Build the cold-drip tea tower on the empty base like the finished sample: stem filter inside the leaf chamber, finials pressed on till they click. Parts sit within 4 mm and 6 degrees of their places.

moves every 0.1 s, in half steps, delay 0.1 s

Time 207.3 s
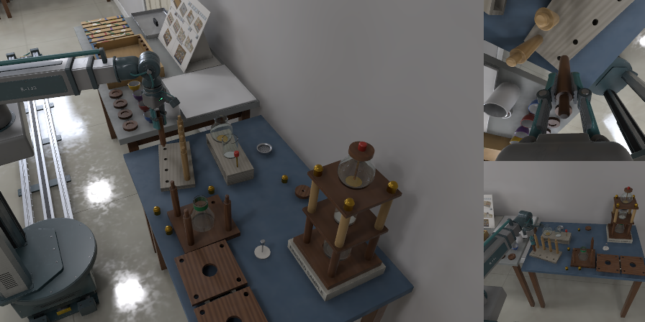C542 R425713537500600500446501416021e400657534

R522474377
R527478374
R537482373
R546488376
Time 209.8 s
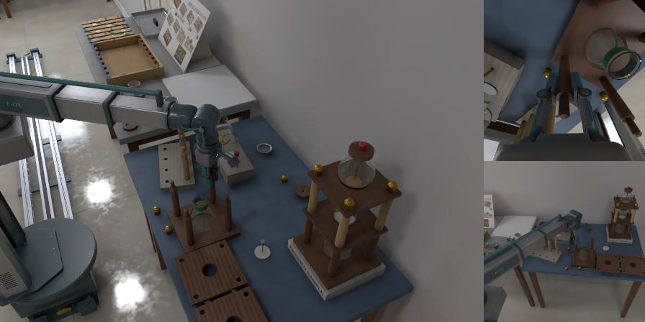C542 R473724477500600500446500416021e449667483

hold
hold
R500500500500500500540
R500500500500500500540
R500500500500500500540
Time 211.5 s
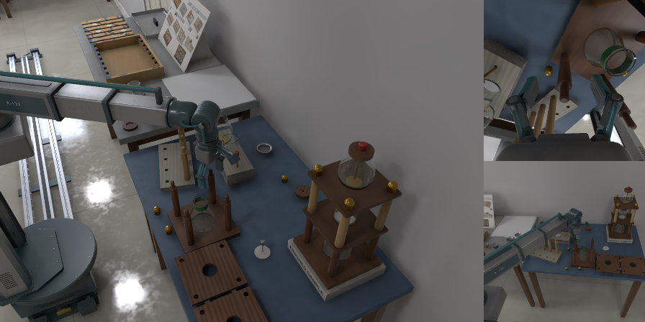C542 R473715477501600500446500416080e449659483

R507420483500506500500
R516438461500514500500
R527458427498526500500
R537472397498536498500
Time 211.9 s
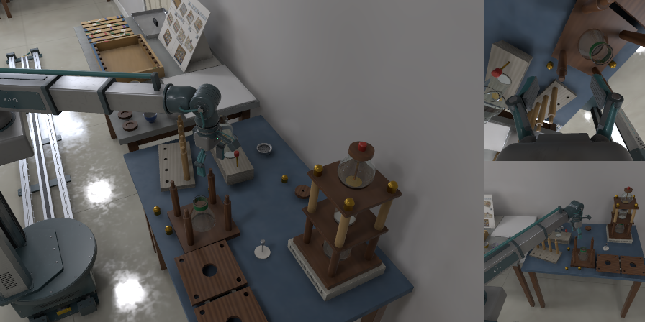C542 R476703472501600500440500420080e451648478

R536488377498542498500
R532502368498544498500
R524518367498544500500
R520534367500542500500
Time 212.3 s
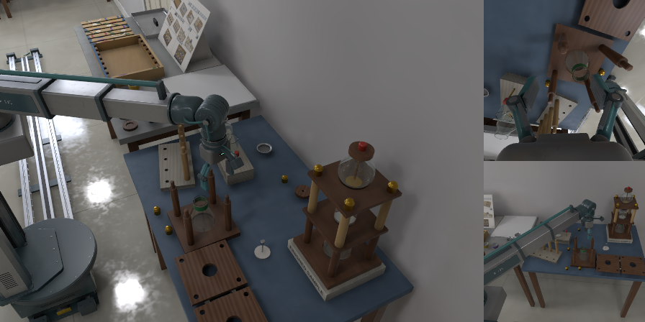C542 R481702451501600498422500437080e457648460

R515552372500538500500
R512566381500532500500
R512582393500524500500
R511596403500518500500
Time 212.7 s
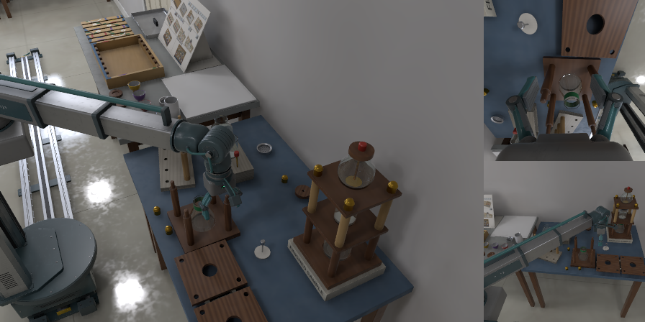C542 R484712430500600499411500454080e461657441

R511608415500512500500
R508616432502508502500
R505610453
R504596471
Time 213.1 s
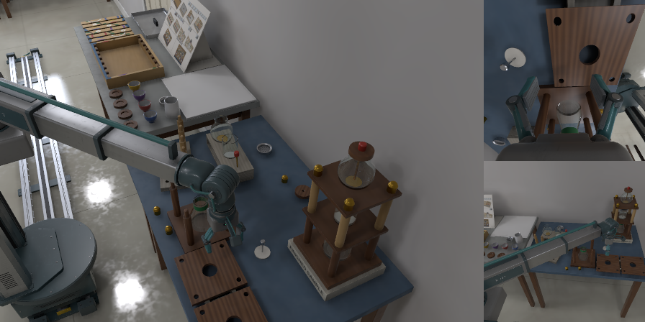C542 R485731417500600500409500459080e463673429

R502562488
hold
R500508498
hold
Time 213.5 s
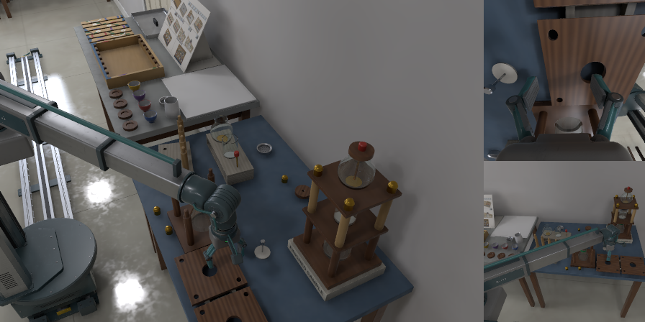C542 R486739416500600500409500459080e464680427

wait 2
R500518500
R502536500500500498500
R502548500
R502544500
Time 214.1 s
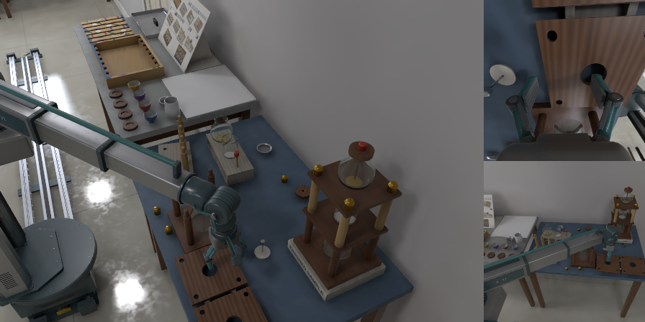C542 R486743415500600500409500459080e464684427

R500530500
hold
hold
hold
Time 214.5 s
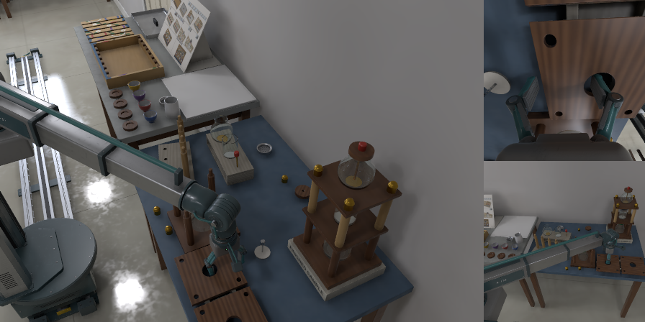C542 R486747415500600500409500459080e464688427

hold
R500500500500500500473
hold
hold
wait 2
